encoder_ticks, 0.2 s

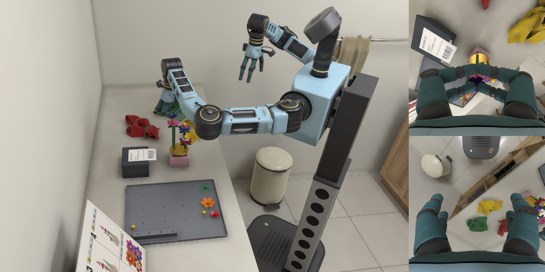R joints 99 24 -63 110 109 -115 2, 345 -51 1189, 0 0 -100, 0 100 0, 112, tips 19 -66 131, 19 66 131, -19 66 131, -19 -66 131. L joints 85 47 -72 83 -96 103 -72, 542 276 1061, 2 1 -100, -29 -96 -1, 0, tips 19 6 108, 19 -6 107, -19 -9 109, -19 8 108. Torso joints 733. Base. Camera -180 1256 1855, 40 -70 -59, -85 -53 6
3171,2320,1330,3300,3293,738,2076,112,19,-66,131,19,66,131,-19,66,131,-19,-66,131,3014,2585,1233,2996,950,3225,1229,0,19,6,108,19,-6,107,-19,-9,109,-19,8,108,733,0,0,2048

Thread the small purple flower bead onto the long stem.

3171,2320,1330,3300,3293,738,2076,112,19,-66,131,19,66,131,-19,66,131,-19,-66,131,3007,2594,1231,3015,942,3206,1182,0,19,4,106,19,-1,104,-19,-3,104,-19,3,104,733,0,0,2048
